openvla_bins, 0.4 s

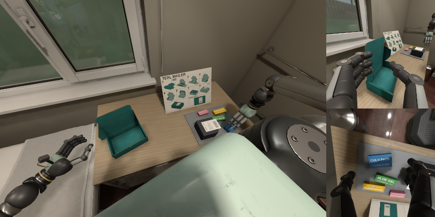R 506 76 763, 0 62 79, -83 43 -34, 123, tips 0 -71 145, 23 70 146, 0 69 147, -23 70 147. L -363 163 535, 54 -61 58, 84 47 -27, 38, tips 0 29 145, 23 -28 147, 0 -27 146, -23 -27 147. Base. Head -30 52. Camera 778, 0 -61 -79

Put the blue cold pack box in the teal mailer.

126 142 152 130 126 125 249 128 128 128 128 128 128 128 128 128 128 128 128 128 128 128 128 128 128 77 128 128 128 128 128 128 128 128 128 128 128 128 128 128 128 128 128
